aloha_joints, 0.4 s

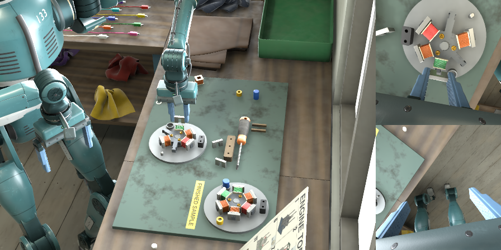R joints 102 31 -92 108 -79 91 -103, 408 -84 256, 0 0 -100, 0 -100 0, 110. L joints 93 77 -119 125 74 -68 1, 329 323 74, 1 0 -100, -78 -63 -1, 31. Torso joints 388. Base. Camera 1441 -525 1301, -58 46 -67, 65 76 -5
[1.621, 1.338, -2.080, 2.187, 1.292, -1.188, 0.012, 0.28, 1.774, 0.541, -1.609, 1.884, -1.385, 1.580, -1.801, 1.00, 0.388, 0.000, 0.000, 0.000]

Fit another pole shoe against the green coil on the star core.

[1.605, 1.330, -2.086, 2.177, 1.277, -1.175, 0.020, 0.00, 1.774, 0.541, -1.609, 1.884, -1.385, 1.580, -1.801, 1.00, 0.388, 0.000, 0.000, 0.000]
